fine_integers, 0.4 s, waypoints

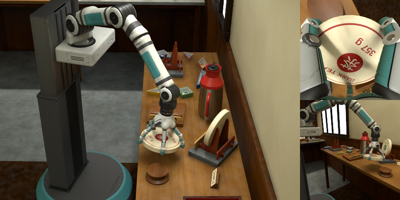R 586 -331 919, -12 -10 -99, -32 95 -6, 158, tips 0 -101 139, 98 -32 137, 60 83 138, -61 83 138, -97 -32 138. Base. Camera 1030 -1962 2203, -25 81 -53, 96 29 0
58644,-33082,91882,4785,-29676,1253,15810,0,-10131,13865,9783,-3247,13735,6036,8300,13780,-6058,8281,13780,-9746,-3199,13769,0,0,0

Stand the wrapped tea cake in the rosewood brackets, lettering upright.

56083,-21316,95882,3473,-29569,3586,15810,0,-8613,14485,7164,-2139,14745,4410,5990,14786,-4356,5972,14784,-7254,-2195,14784,47,-10,-1
